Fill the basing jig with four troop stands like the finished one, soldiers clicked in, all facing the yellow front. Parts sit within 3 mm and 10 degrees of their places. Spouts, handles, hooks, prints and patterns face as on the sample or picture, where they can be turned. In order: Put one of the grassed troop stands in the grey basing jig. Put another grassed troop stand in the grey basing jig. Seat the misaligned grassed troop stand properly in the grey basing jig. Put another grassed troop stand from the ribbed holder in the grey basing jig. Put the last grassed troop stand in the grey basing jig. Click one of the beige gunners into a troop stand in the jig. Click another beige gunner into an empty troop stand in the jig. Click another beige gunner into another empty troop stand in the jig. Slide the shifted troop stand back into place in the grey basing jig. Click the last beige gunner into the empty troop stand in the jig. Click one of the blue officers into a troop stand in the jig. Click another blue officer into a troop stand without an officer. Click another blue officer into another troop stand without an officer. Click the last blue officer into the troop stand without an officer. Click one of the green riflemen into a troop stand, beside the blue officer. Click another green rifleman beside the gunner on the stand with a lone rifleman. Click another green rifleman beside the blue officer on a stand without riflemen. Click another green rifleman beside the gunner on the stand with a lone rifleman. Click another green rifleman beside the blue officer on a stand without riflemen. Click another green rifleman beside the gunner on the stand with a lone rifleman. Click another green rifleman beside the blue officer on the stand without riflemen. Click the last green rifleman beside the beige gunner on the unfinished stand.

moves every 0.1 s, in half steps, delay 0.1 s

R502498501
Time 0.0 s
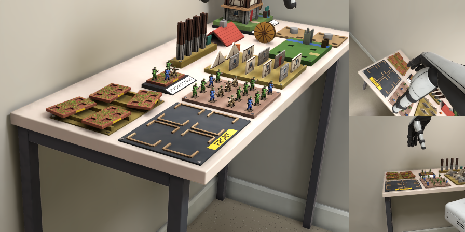C524 R537557533499600500402499521137t521485675i530648677m506649678r482650673l460647646e672476543

Ri499500500m500498500
Ri497500500m500473498r500485502l500497502
Ri494500500m501437479r501441491l502469509
Ri493500499m502423446r502417458l509424494
Rm503446439r503430425l510414454
Rm502478457r502469435l506446436
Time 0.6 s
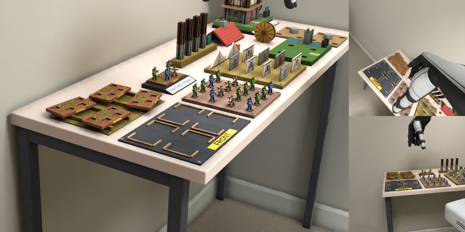C524 R537557533499600500402499521103t521484675i523646677m507572639r484573646l466587649e672477543

Rm501495484l501487452
Rm500498491r501500491l499502479
Ri500501500m500500494r501500497l501502491
R496504505t500506501i500496500
R486510507t500511501i500490500l501500498
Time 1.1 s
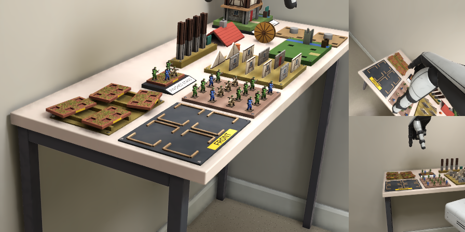C524 R536557533499600500402499521095t521486676i522642678m509562606r486557594l470556585e671476543

R470520513t500513501i500488500
R456532519t500513500i500489499
R439542527500502500500t500512500i500488500
R429552531t499512500i499488500
R424556531499502502500t500513500i500487500
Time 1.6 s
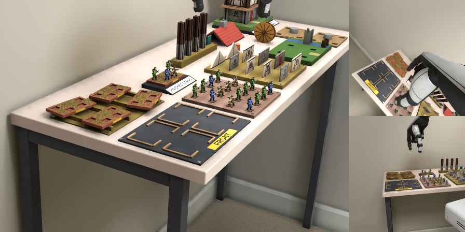C524 R522567538501600500402501521064t521507677i522622678m509562606r486557594l469555585e655475541

R421558534t500512500i500488500
R421558534501502503500t500511500i500488500
R423558533t500510500i500495500
R423558533500502504500t500499500i500499500
R423558533500504504500t501507499i501491499m500500498r500500498l501500498
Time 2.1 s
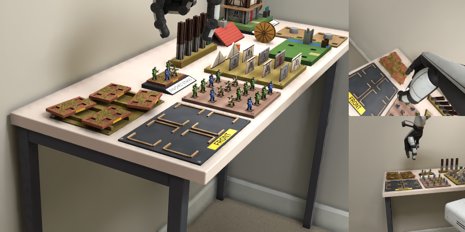C524 R500584547501600500403501522042t521522677i522608678m509562606r486557594l469555585e628480542

R434556529t500501500i500498500m500500499r499500500l501500500
R447556524t500505500
R467556515t500507500i500495500r500501500l500500499
R483556508t501517498i501483497m500500496r500501496l500500496
R494554504t499500500i499502500m500500501r500500501l500500501
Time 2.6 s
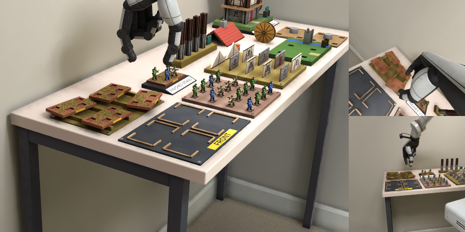C524 R487600553501600500403501524027t522532676i522598677m509562604r486557592l470556583e612488544

R501552503t499495501r500500502l500500502
R504542502
R502530501
R502516501
R502506501
